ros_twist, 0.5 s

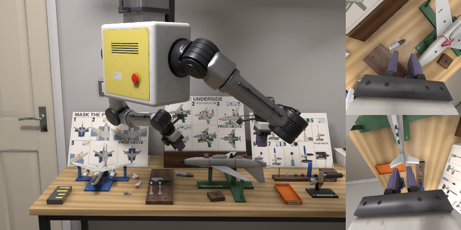R 494 -200 205, -2 1 -100, 70 72 -1, 17. L 269 90 173, 60 -4 -80, -11 -99 -3, 25. Base. Camera -791 -967 643, 68 70 -21, 72 -69 0

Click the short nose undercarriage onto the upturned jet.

right_twist: {linear: {x: 0.000, y: 0.000, z: 0.000}, angular: {x: 0.00, y: 0.00, z: 0.00}}
right_gripper: {position: 0.017}
left_twist: {linear: {x: -0.245, y: 0.022, z: -0.095}, angular: {x: 0.17, y: 0.64, z: -0.34}}
left_gripper: {position: 0.025}
cmd_vel: {linear: {x: 0.000, y: 0.000}, angular: {z: 0.000}}
